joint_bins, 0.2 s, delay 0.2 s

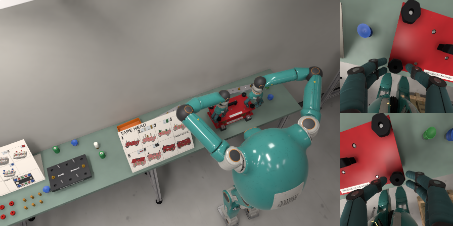R joints 103 65 -84 120 -80 79 -3, 391 -150 981, 1 0 -100, -21 -98 -1, 40, tips 0 -29 145, 12 28 146, -12 28 147. L joints 115 54 -96 116 -76 71 3, 390 90 979, 1 1 -100, 21 -98 -1, 39, tips 0 29 145, 12 -28 146, -12 -27 146. Torso joints 475. Base. Camera -489 721 2639, 52 -18 -83, -38 -93 -4

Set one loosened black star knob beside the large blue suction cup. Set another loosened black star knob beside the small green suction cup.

128 128 128 128 128 128 122 31 128 132 128 128 124 128 128 124 128 128 128 128 129 128 128 133 31 128 125 128 128 132 128 128 131 128 128 128 128 128
